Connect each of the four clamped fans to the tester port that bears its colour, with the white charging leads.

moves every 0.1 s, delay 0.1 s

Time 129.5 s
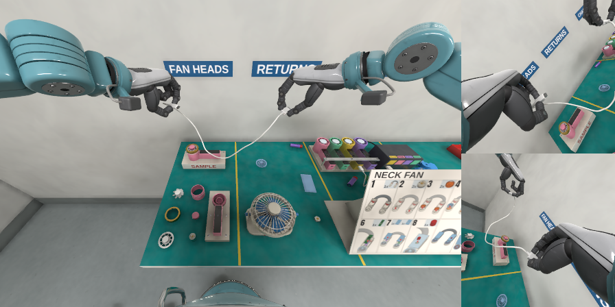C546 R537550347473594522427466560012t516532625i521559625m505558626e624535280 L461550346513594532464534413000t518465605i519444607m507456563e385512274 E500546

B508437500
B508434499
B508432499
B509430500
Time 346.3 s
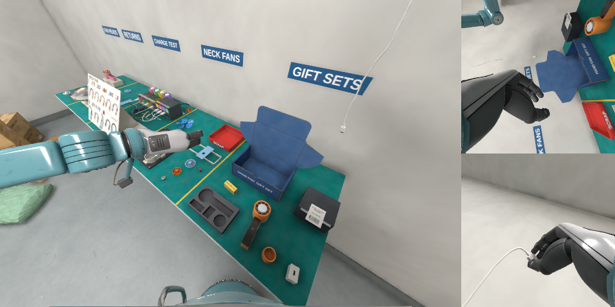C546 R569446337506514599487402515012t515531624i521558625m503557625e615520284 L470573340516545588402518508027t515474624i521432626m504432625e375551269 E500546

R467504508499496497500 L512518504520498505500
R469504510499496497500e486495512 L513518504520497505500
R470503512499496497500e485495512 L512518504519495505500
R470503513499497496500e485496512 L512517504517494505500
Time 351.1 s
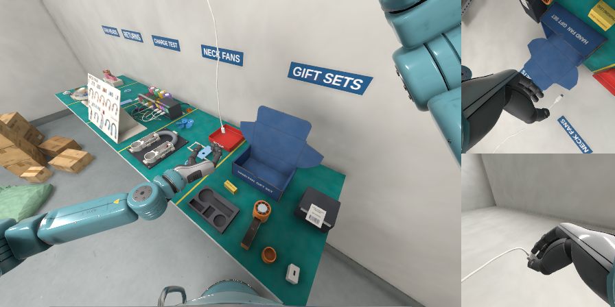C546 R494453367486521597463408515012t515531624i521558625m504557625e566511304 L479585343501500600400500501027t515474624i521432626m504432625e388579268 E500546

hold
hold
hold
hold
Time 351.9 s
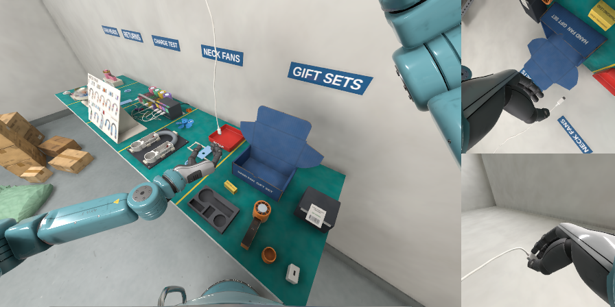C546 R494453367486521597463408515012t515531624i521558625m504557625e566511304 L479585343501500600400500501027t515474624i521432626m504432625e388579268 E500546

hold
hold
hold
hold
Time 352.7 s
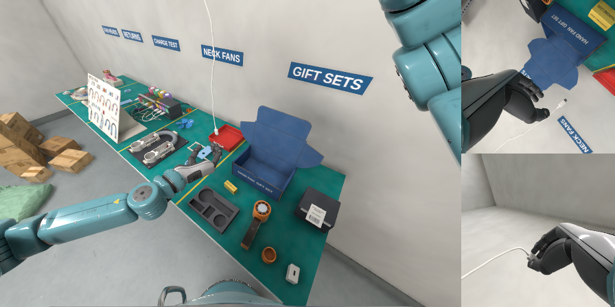C546 R494453367486521597463408515012t515531624i521558625m504557625e566511304 L479585343501500600400500501027t515474624i521432626m504432625e388579268 E500546

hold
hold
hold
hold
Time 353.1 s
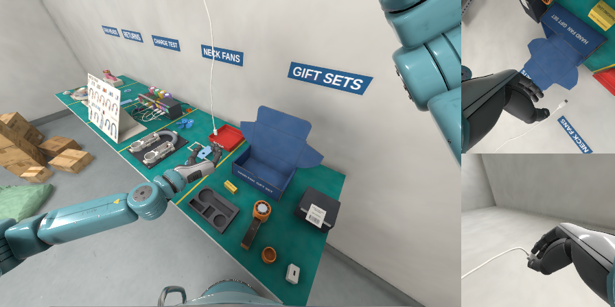C546 R494453367486521597463408515012t515531624i521558625m504557625e566511304 L479585343501500600400500501027t515474624i521432626m504432625e388579268 E500546

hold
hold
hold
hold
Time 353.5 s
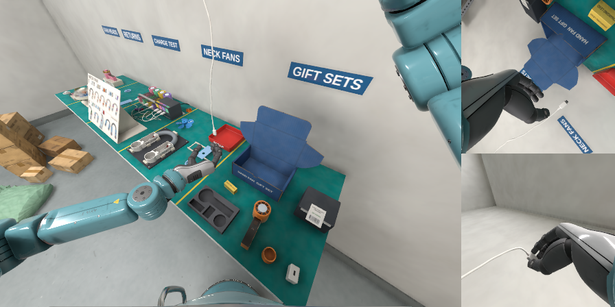C546 R494453367486521597463408515012t515531624i521558625m504557625e566511304 L479585343501500600400500501027t515474624i521432626m504432625e388579268 E500546

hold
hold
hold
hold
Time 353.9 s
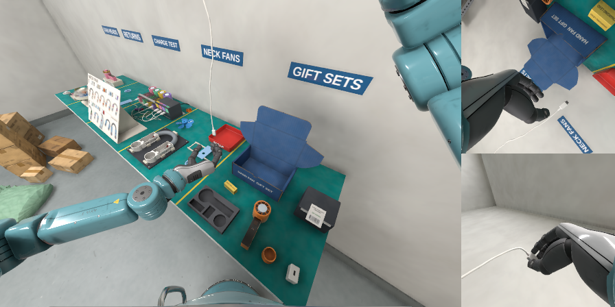C546 R494453367486521597463408515012t515531624i521558625m504557625e566511304 L479585343501500600400500501027t515474624i521432626m504432625e388579268 E500546

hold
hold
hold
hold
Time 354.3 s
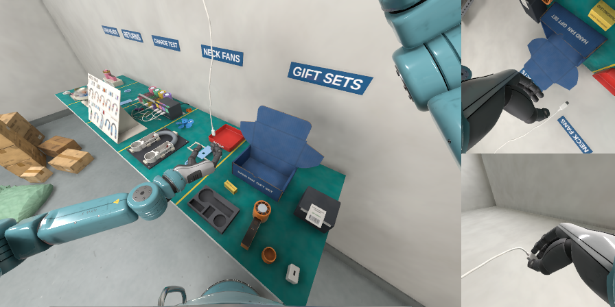C546 R494453367486521597463408515012t515531624i521558625m504557625e566511304 L479585343501500600400500501027t515474624i521432626m504432625e388579268 E500546

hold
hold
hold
L501501505500500499500
R500500501500499500500t503521493i499487494m501490495 L502503511
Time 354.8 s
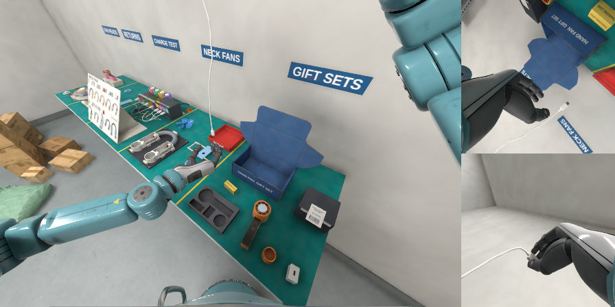C546 R494453367486521597463408515012t515531624i521558625m504557625e566511304 L479585344501500600400500501027t515474624i521432626m504432625e388580268 E500546

R501500502500498500500 L503504513501500499500
R501500502500497500500 L503503513501500499500
R501499501500496500500 L503503512
R502499502500495500500 L502503513501500499500
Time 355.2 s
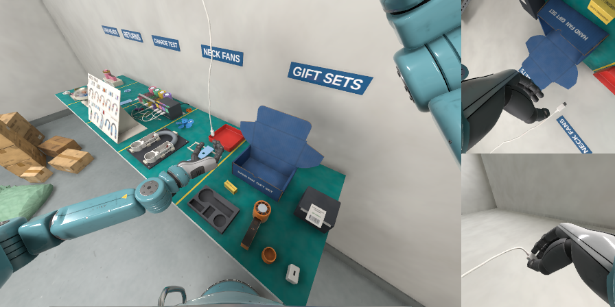C546 R494453367482521596462408513012t515531625i521558624m504556625e567512305 L480587350501499600400502501027t515474624i521432626m504432625e391581270 E500546

R502500503500494500500 L502503513501500498500
R502501503500494500500 L502504513
R501500503500494500500 L502504513500499499500
R501500503500494500500 L503503513501500499500
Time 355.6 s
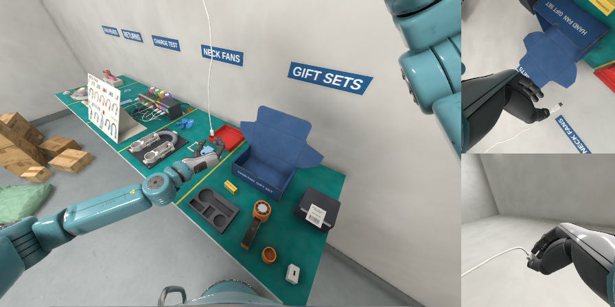C546 R494453368474521594461408510012t515531625i521558624m504556625e569513305 L481588355501498600400504501027t515474624i521432626m504432625e394584271 E500546

R501500503500494500500 L503503512501500499500
R501500503500494500500 L502503510
R501500502500495500500 L501502506500500499500
R501500501500496500500
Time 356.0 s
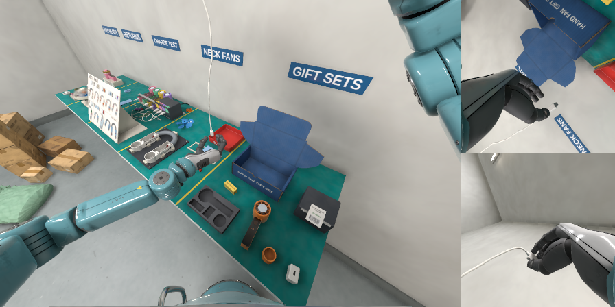C546 R494453370466521592460408506012t515531625i521558624m504556625e571513305 L482589359501497600400505501027t515474624i521432626m504432625e397586272 E500546

R501500501500497500500
hold
hold
hold
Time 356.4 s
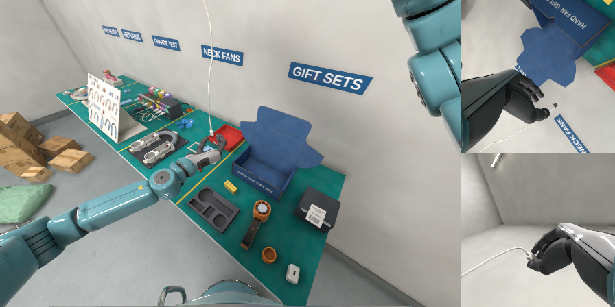C546 R494453370464521591460408505012t515531625i521558624m504556625e572513304 L482589359501497600400505501027t515474624i521432626m504432625e397586272 E500546

hold
hold
L500499501
hold
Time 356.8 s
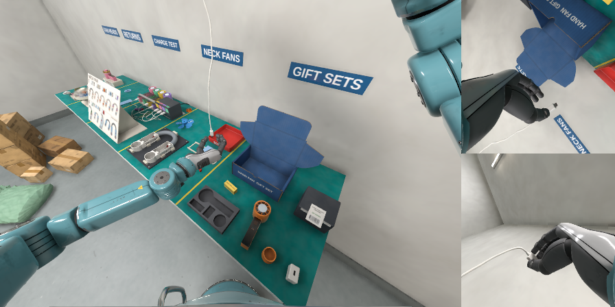C546 R494453370464521591460408505012t515531625i521558624m504556625e572513304 L482589360501497600400505501027t515474624i521432626m504432625e397586272 E500546

hold
hold
L499499506500499501500
L497499512
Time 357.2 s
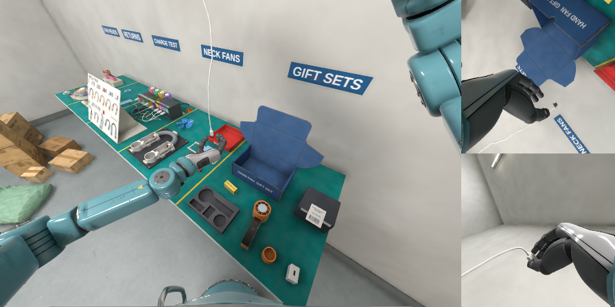C546 R494453370464521591460408505012t515531625i521558624m504556625e572513305 L482589361500497600400505500027t515474624i521432626m504432625e398586273 E500546

L497500514499499501500
L498501513499499501500
L500500511
L500500509
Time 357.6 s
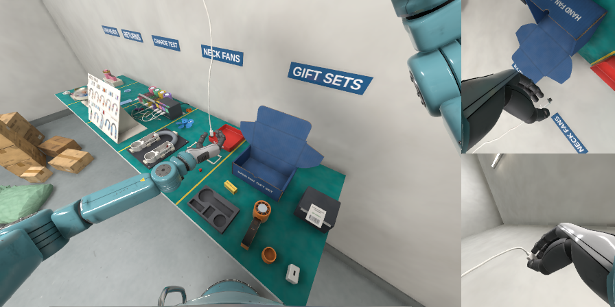C546 R494453370464521591460408505012t515531625i521558624m504556625e572513304 L481589366499498600400504499027t515474624i521432626m504432625e399584275 E500546

L500500506
hold
hold
hold
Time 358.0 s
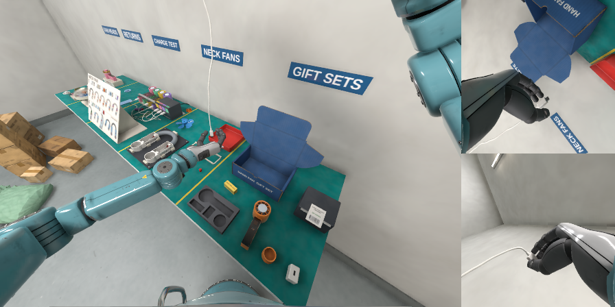C546 R494453370464521591460408505012t515531625i521558624m504556625e572513304 L481589368499498600400504499027t515474624i521432626m504432625e400584276 E500546

Rt502522493i499488496 Lt500494500i500506500m500505500
hold
Li500506500m500505500
Lt500496500i500507500m500505500
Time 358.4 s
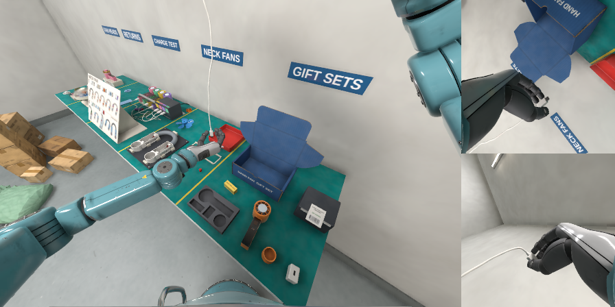C546 R494453370464521591460408505012t515531625i521558625m504556625e572513304 L481589368499498600400504499016t515469624i521438626m504437625e400584276 E500546

Lt500496500i500506500m500505500
Lt500496500i500507500m500505500
Lt500498500i500506500m500505500
Lt500501500i500502499m500506500
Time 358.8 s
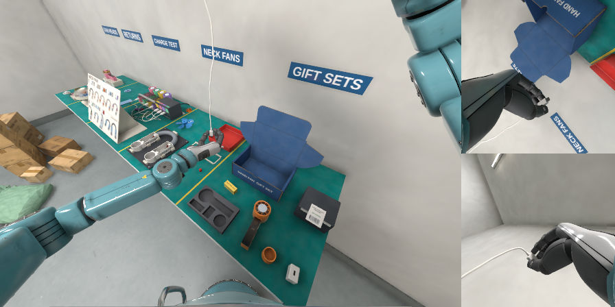C546 R494453370464521591460408505012t515531625i521558625m504556625e572513304 L481589368499498600400504499010t515467625i521443627m504442626e400584276 E500546

Lt501493498i499506498m500502499
Lt502482494i499511495m500503497
Lt503472489i499516493m501505496
Lt503472489i499518492m501507496
